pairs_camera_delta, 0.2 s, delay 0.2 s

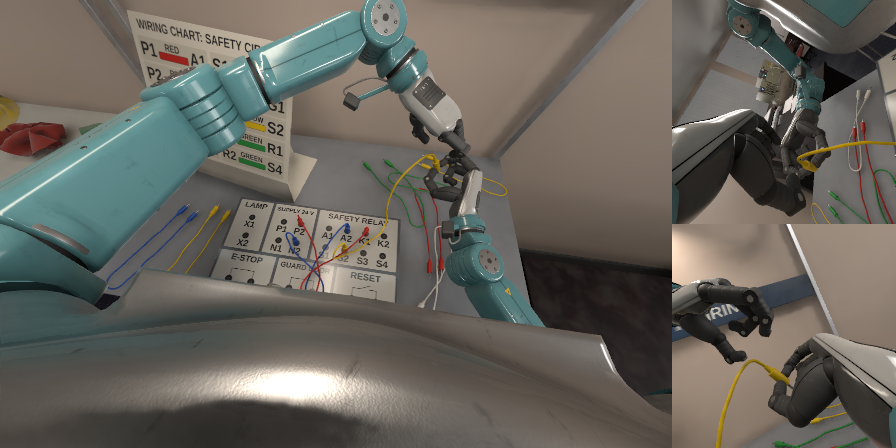R 212 -126 486, -51 -64 58, 74 -67 -9, 1, tips 19 35 106, 20 57 107, 7 45 63. L 199 -143 430, 48 34 81, -54 -62 57, 32, tips 16 -14 109, 16 -79 109, 6 -44 74. Base. Camera 1425, 0 -44 -90

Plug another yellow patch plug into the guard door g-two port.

R: position x=+0 y=+0 z=+0 grip=-1 thumb thumb_x=+1 thumb_y=+8 thumb_z=-4 index index_x=+1 index_y=-8 index_z=-4 middle middle_x=+0 middle_y=+0 middle_z=+0 | L: position x=+7 y=-3 z=+2 rotation rx=+0.6 ry=+1.7 rz=+1.2 grip=+1 thumb thumb_x=+0 thumb_y=-1 thumb_z=+1 index index_x=+0 index_y=+0 index_z=+0 middle middle_x=+0 middle_y=+0 middle_z=+0 | base forward=+0 left=+0 turn_left=+0.0
